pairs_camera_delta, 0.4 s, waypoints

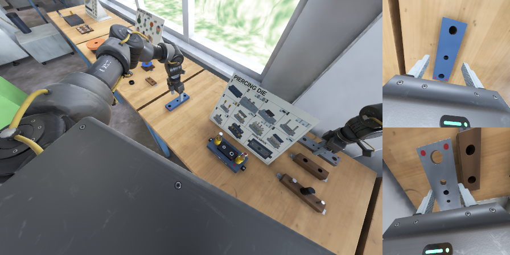R 637 106 639, 0 52 85, -74 58 -35, 56. L -95 -210 853, 0 52 85, 69 61 -38, 78. Base. Camera 678, 0 -53 -85

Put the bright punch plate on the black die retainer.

R: position x=-1 y=-87 z=-138 rotation rx=+0.1 ry=+0.0 rz=+0.0 grip=-10 | L: position x=-1 y=+0 z=+0 rotation rx=+0.0 ry=+0.1 rz=+0.0 | base forward=+0 left=+0 turn_left=+0.0
